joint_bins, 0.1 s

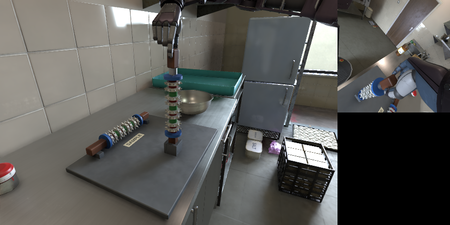R joints 105 40 -96 91 131 -70 -54, 476 -67 321, 0 0 -100, -17 99 0, 24, tips 12 14 104, 13 64 105, 6 37 62, -8 34 55, -18 33 50. Torso joints 813. Base. Camera 284 401 372, 37 -84 -40, -92 -40 -1

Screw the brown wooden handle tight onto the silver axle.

128 127 129 127 129 125 124 75 128 128 128 128 128 128 128 128 128 128 128 128 128 128 128 128 128 128 128
